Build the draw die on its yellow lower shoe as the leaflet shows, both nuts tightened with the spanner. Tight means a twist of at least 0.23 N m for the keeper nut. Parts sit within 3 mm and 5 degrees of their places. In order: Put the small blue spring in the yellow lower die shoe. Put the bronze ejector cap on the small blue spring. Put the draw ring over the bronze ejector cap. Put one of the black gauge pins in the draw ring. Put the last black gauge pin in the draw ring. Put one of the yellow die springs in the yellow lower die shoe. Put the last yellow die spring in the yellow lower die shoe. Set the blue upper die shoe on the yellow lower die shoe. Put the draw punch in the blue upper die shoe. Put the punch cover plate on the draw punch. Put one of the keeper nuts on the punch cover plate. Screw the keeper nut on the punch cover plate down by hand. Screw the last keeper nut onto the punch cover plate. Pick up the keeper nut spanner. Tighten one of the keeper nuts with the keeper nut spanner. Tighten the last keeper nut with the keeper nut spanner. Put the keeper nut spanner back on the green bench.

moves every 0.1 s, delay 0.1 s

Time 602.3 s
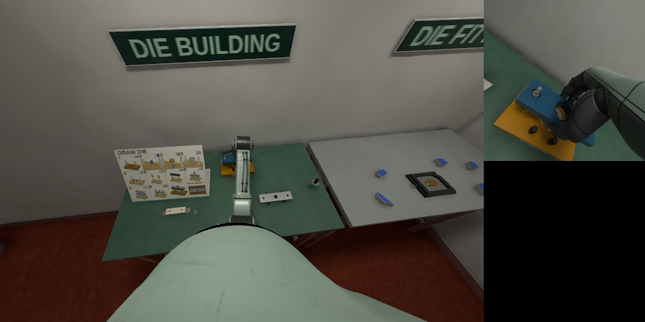C553 R494687400500600499486501599051t520521649i531591650m508591650r486552567e502656290 E494552

hold
R500495499
hold
hold
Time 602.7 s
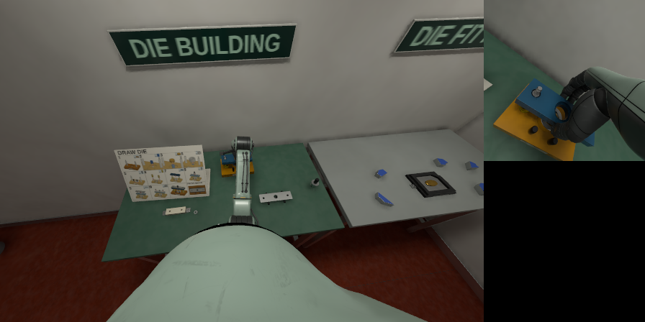C553 R494687400500600499486501599051t520521649i531591650m508591650r486552567e502656290 E494552

hold
R500495499
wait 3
R500499499t502527494i499487498m500487497
Rt501508499i500496499m500496499
Rt500499500i500501500m500501500
hold
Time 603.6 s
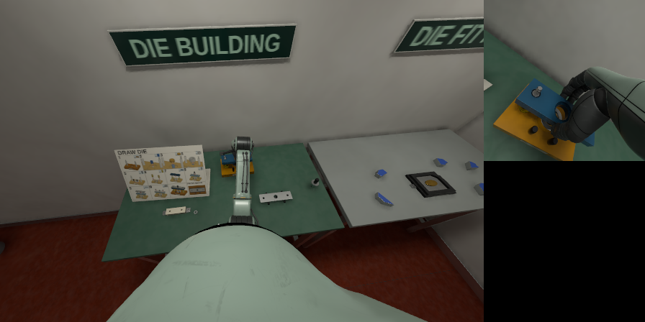C552 R494687400500600499487501599053t520520649i531592650m508592650r486552567e502656290 E494552

Ri500501500
Rt500500499m500501500
R500498499t500498500i500503500m500503500
R500489499t500497500
